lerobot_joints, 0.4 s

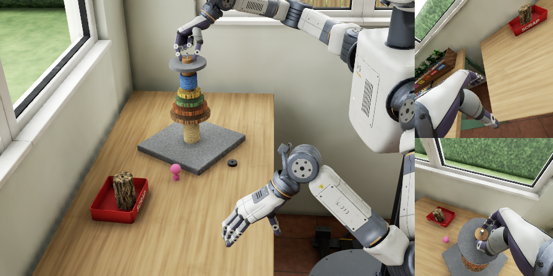R joints 94 73 -75 99 89 -64 49, 591 -353 339, 11 46 -88, 97 -23 0, 17, tips 15 25 124, 15 70 125, 7 45 62, -10 42 56, -22 42 51. L joints 19 46 -3 126 42 -96 27, 492 320 161, 0 0 -100, -100 0 0, 96, tips 15 12 123, 21 -106 124, 4 -106 125, -13 -107 122, -28 -104 102. Torso joints 605. Base. Camera 658 1204 958, -7 -86 -51, -99 10 -3
{"right_j1.pos": 94.4, "right_j2.pos": 73.4, "right_j3.pos": -74.9, "right_j4.pos": 98.6, "right_j5.pos": 88.5, "right_j6.pos": -64.1, "right_j7.pos": 49.3, "right_grip.pos": 18, "right_thumb_x.pos": 15.0, "right_thumb_y.pos": 25.3, "right_thumb_z.pos": 123.9, "right_index_x.pos": 14.9, "right_index_y.pos": 69.7, "right_index_z.pos": 124.8, "right_middle_x.pos": 6.6, "right_middle_y.pos": 45.3, "right_middle_z.pos": 62.4, "right_ring_x.pos": -10.4, "right_ring_y.pos": 42.4, "right_ring_z.pos": 55.8, "right_little_x.pos": -22.1, "right_little_y.pos": 42.2, "right_little_z.pos": 50.8, "left_j1.pos": 18.8, "left_j2.pos": 45.7, "left_j3.pos": -3.1, "left_j4.pos": 125.7, "left_j5.pos": 41.7, "left_j6.pos": -95.9, "left_j7.pos": 26.8, "left_grip.pos": 100, "left_thumb_x.pos": 15.0, "left_thumb_y.pos": 12.0, "left_thumb_z.pos": 123.1, "left_index_x.pos": 21.1, "left_index_y.pos": -105.7, "left_index_z.pos": 124.2, "left_middle_x.pos": 4.0, "left_middle_y.pos": -106.2, "left_middle_z.pos": 125.3, "left_ring_x.pos": -12.6, "left_ring_y.pos": -106.9, "left_ring_z.pos": 121.5, "left_little_x.pos": -28.2, "left_little_y.pos": -104.4, "left_little_z.pos": 102.2, "t1.pos": 605.0, "forward.pos": 0.0, "left.pos": 0.0, "turn_left.pos": 0.0}

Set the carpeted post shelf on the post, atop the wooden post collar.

{"right_j1.pos": 93.0, "right_j2.pos": 73.9, "right_j3.pos": -75.2, "right_j4.pos": 99.2, "right_j5.pos": 87.9, "right_j6.pos": -62.4, "right_j7.pos": 49.5, "right_grip.pos": 28, "right_thumb_x.pos": 15.2, "right_thumb_y.pos": 16.7, "right_thumb_z.pos": 124.2, "right_index_x.pos": 14.8, "right_index_y.pos": 77.8, "right_index_z.pos": 125.0, "right_middle_x.pos": 6.6, "right_middle_y.pos": 44.8, "right_middle_z.pos": 64.9, "right_ring_x.pos": -10.5, "right_ring_y.pos": 42.5, "right_ring_z.pos": 57.3, "right_little_x.pos": -21.4, "right_little_y.pos": 41.2, "right_little_z.pos": 52.2, "left_j1.pos": 18.8, "left_j2.pos": 45.7, "left_j3.pos": -3.1, "left_j4.pos": 125.7, "left_j5.pos": 41.7, "left_j6.pos": -96.0, "left_j7.pos": 26.8, "left_grip.pos": 100, "left_thumb_x.pos": 15.0, "left_thumb_y.pos": 12.0, "left_thumb_z.pos": 123.1, "left_index_x.pos": 21.1, "left_index_y.pos": -105.7, "left_index_z.pos": 124.2, "left_middle_x.pos": 4.0, "left_middle_y.pos": -106.2, "left_middle_z.pos": 125.3, "left_ring_x.pos": -12.6, "left_ring_y.pos": -106.9, "left_ring_z.pos": 121.5, "left_little_x.pos": -28.2, "left_little_y.pos": -104.4, "left_little_z.pos": 102.2, "t1.pos": 605.1, "forward.pos": 0.0, "left.pos": -0.1, "turn_left.pos": 0.0}
